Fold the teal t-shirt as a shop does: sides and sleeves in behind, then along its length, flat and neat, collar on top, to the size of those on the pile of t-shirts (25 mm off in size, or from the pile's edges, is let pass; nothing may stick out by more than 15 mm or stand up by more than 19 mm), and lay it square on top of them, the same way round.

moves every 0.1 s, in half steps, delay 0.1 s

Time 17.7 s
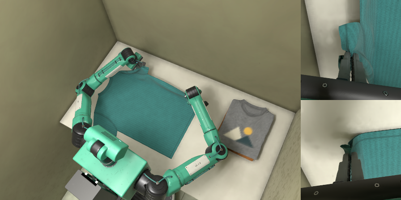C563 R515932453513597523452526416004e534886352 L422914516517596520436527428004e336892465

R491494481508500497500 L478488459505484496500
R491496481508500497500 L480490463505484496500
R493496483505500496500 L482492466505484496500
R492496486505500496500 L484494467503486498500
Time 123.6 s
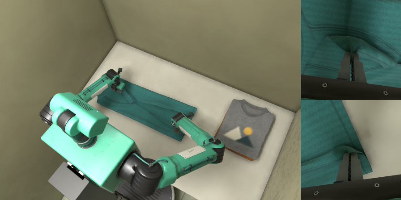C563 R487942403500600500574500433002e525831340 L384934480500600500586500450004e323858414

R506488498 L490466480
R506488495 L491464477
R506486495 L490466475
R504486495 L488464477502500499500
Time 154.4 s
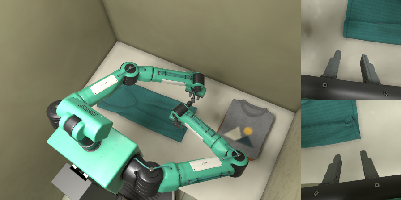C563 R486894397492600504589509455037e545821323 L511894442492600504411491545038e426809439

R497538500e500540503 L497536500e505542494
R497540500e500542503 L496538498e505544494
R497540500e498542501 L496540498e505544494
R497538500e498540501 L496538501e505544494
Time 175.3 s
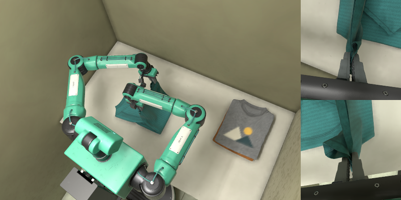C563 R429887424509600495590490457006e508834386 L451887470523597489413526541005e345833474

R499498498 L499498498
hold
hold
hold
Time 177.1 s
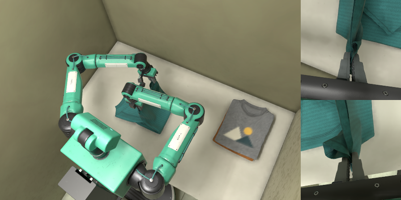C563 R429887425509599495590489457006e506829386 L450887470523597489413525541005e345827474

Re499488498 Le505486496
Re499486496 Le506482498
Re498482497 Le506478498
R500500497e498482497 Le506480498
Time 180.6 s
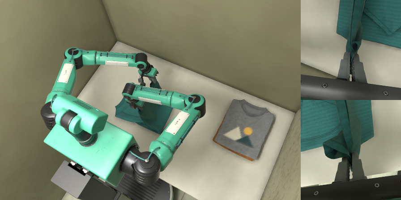C563 R429887424509599496590490457006e508815391 L451887470523597489413526542005e348812472

R540498468498508501500e540492473 L554496462502508499500 B504509522
R544498467498510501500 L558496459502510499500 B504509523
R544498468500510500500 L558498460500510500500 B504510523
R543498465500510500500 L558498460500510500500 B504510523
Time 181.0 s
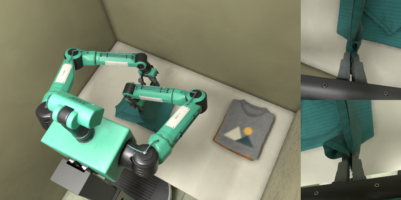C563 R429887425509599495590490457006e510814396 L451887470523597489413526542005e347813472

R542498467499510498500 L556496460501508497500 B503510523
R540500468499508498500 L555498462501508497500 B503509523
R538500468500508500500 L553498462500508500500e561502491 B504509522
R540498471500508500500 L552498463500508500500 B504509522
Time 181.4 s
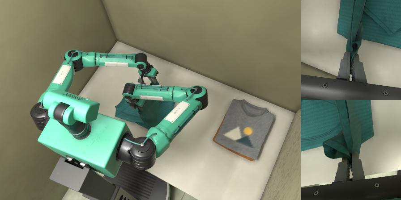C563 R429887424509599495590489457006e511814401 L451887470523597489413526542005e347815471

R539498474500508500500e536490471 L551498467500508500500 B503509520
R533498475500508500500 L544498469499508498500 B503508518
R529498475500508500500 L542496468501508497500 B503507518
R526498476499506498500 L539496472502506499500 B503506517
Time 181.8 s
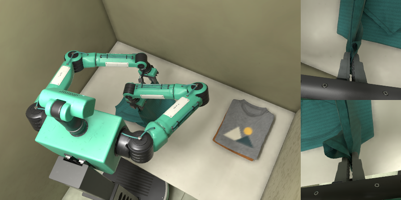C563 R429887424509599495590490457006e512812405 L451887470523597489413526542005e347815469

R525498479499506498500 L534498476500506500500 B502506514
R522500483 L529498478 B502505512
R518500484500504500500 L524498482500504500500 B502504511
R513498488500504500500 L519498486 B502504509
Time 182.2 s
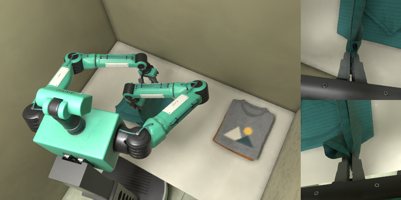C563 R429887424510599495590489458006e512812408 L451887470523597489413526541005e347816467

R510498491 L513498488499502498500 B501503506
R504498493 L506496492 B500501503
hold
hold
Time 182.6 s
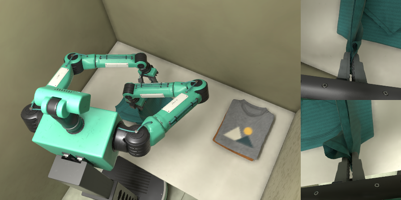C563 R429887424510599495590489458006e512812409 L451887470524597489413526541005e347816467

R499498498
hold
hold
hold
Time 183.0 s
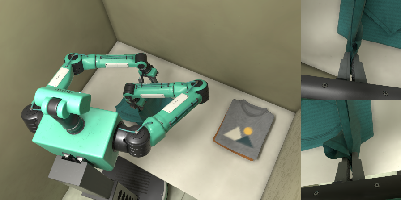C563 R429887424509599495590489458006e513812409 L451887469523597489413526541005e347816467

hold
R490500501 L490500501
R483502505 L481500505
R475502509499500498500 L475502509
R472502512 L472502512
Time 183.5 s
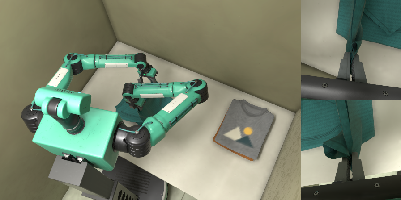C563 R428887425509599495590489458006e511813410 L449887470523597489413526541005e345816467

R470502512499500498500 L470502512
R468504511 L468504511
R468504513499500498500 L468504511
R470504512 L470502510
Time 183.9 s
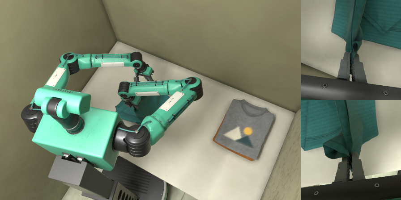C563 R422888428511599494590488458006e505815415 L443888473524597489413526541005e339817468

R470502510501500498500 L470502512
R472502510 L472504512500498500500
R475502509499498498500 L475502509
R481502505e481498513 L481500505
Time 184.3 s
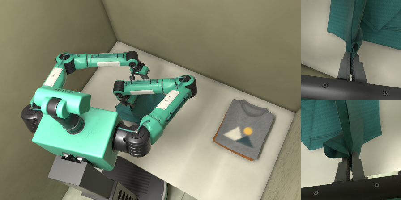C563 R416889431512599495590487458006e498816419 L437890476524597489412526541005e333817469

R490500503
L498498499
hold
L499498498
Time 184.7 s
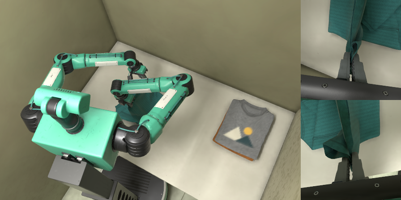C563 R413890432513599494590486458006e495816421 L434890477524597489412526541005e331817469

hold
hold
R498498499 L498498499
R498500499 L498498499
L498498499
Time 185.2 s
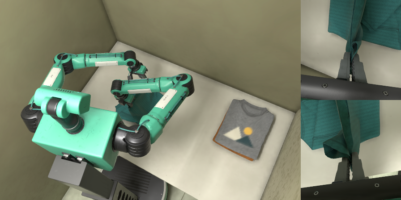C563 R413890432513599494590486458006e495816421 L434890477523597489412526541005e331817469

hold
hold
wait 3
R492508500 L494510500
R486520504 L486522504
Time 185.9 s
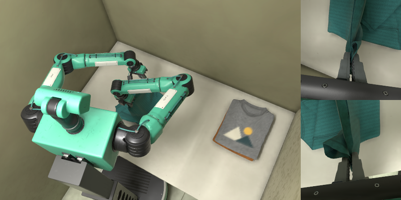C563 R413890432513599494590486458006e495816421 L434890477523597489412526541005e331817469

R483530507499500498500 L481530507
R479534508 L477532508e491512496
R477538508499500498500 L475538509e489512497
R477540508 L476540511
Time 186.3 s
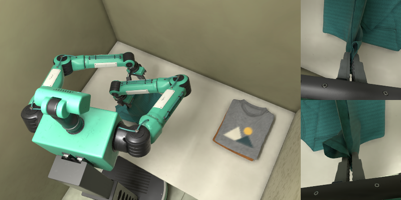C563 R409896434514599494590485459006e491820423 L430896479523597489412526541005e329820468

R474542509499500498500 L474542509
R474546509 L474544509
R474548511499500498500e460522507 L472548510
R474546511499500498500e458520507 L472548512
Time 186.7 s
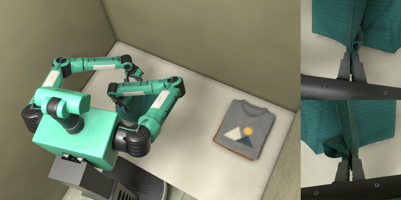C563 R404906436515599493589483459006e483827424 L425906481523597489412526541005e326824467

R472546512501500498500e460524505 L472546512
R474546509501500498500e459526503 L474544511
R475544509499500498500 L474544509
R476540511 L475542509
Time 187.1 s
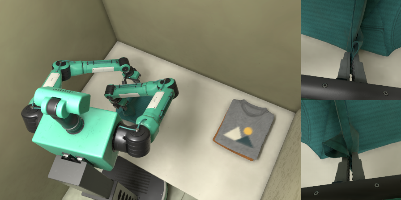C563 R398918439517598492589481459006e474832425 L419917484523597489412526541005e323829464

R479538508 L477540508
R481534507499500498500 L481534507
R483530505 L483530507
R485524504 L486524504
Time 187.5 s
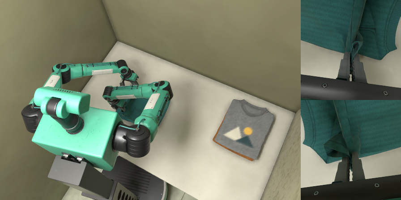C563 R393926441519598491589479459006e466837424 L413926487523597489412526541005e322834462

R492512502 L492510502
L498502499
hold
hold
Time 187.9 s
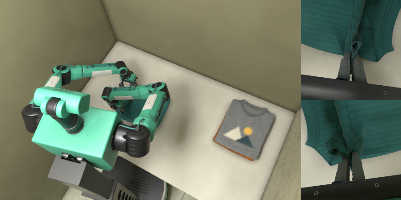C563 R391930442519598491589479459006e463839424 L411930488524597489412526541005e321835461

hold
hold
R501500498
L503496497
hold
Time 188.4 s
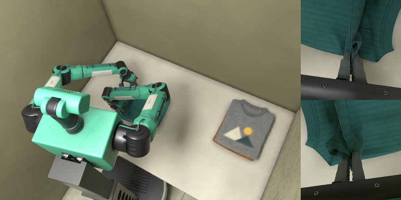C563 R391930442519598491589479459006e463839424 L411930488523597489412526541005e321835461

L501498498
hold
hold
R496508501 L494508500
R489518505 L488518503
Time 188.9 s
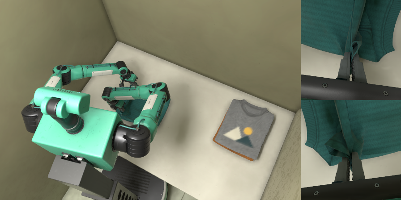C563 R391930442519598491589479459006e463839424 L412930488523597489412526541005e322835461

R483524507499500498500 L485526506
R479528508e463510500 L483528507
R479532506 L481530507502500501500
R481530507 L481530505
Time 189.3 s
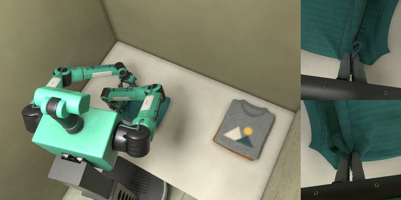C563 R387937444520598490589478459006e457841424 L408936490523597489412526541005e322838460

R485526506501500498500 L485526504e511508495
R486520504 L488520503e512506497
R492510502500500500500 L494510502501500502500e510506497
hold
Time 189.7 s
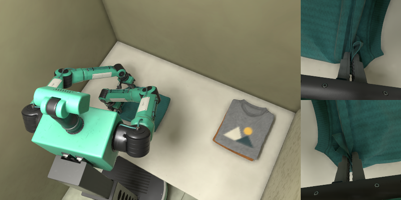C563 R384942445521597490588477459006e450844422 L404942491523597490412525541005e322840458

hold
R501498498
R499500498501500502540 L499498498500500500540
R496500499503500503500 L494498500503500503540
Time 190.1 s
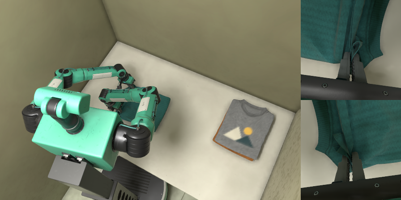C563 R384942446521597490588477459006e449845422 L404942491522597490412524541005e322840458

R490500503504500507500 L488500503504500507536
R486500504505500511500 L487500506505500511500
R487498506505500511500 L487498506506500513500
R486498504505500511500 L486498504506500513500
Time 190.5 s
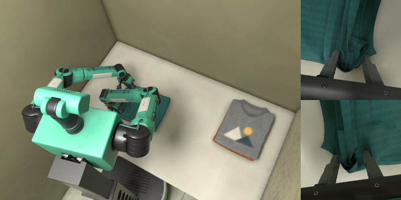C563 R382943447515599493589484458046e451845422 L402943492516598493411517542045e323839459

R488500503505500509500 L488498503505500511500
R494500502 L494498502
L498498499
hold
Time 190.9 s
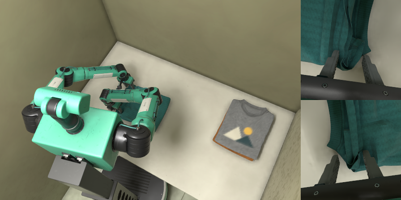C563 R379943448510599495590489458046e452846421 L400943493510599495410511542045e324838460

hold
R501492496 L499490498499500498500
R499484498499500496500 L499484498499500496500
R499480498496500495500 L500482500498500494500
